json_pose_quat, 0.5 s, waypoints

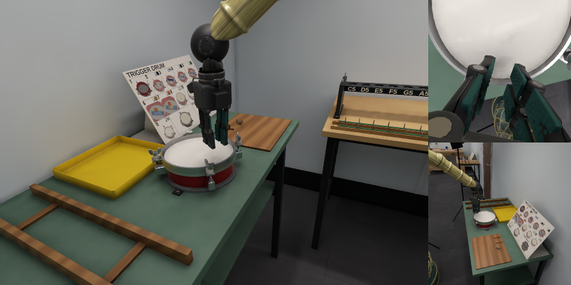R 771 -69 129, 0 1 -100, -59 -81 -1, 24. Base. Camera 490 482 417, 41 -80 -44, -90 -43 -6
{"arm": {"position": [0.771, -0.069, 0.129], "rotation": [0.004, -0.950, 0.312, 0.000], "gripper": 0.024}, "base": [0.000, 0.000, 0.000]}

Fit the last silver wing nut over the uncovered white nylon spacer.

{"arm": {"position": [0.810, -0.258, 0.130], "rotation": [0.000, -0.976, 0.220, -0.002]}}
